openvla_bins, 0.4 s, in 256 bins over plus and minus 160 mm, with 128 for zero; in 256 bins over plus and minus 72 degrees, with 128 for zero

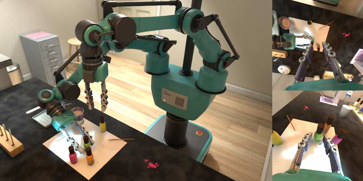R -202 215 805, 69 71 -18, -61 42 -68, 42. L -138 50 724, -1 85 53, 98 12 -17, 35. Camera 644, 1 -84 -54

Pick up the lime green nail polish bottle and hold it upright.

129 129 127 128 128 128 92 128 128 129 128 149 141 76
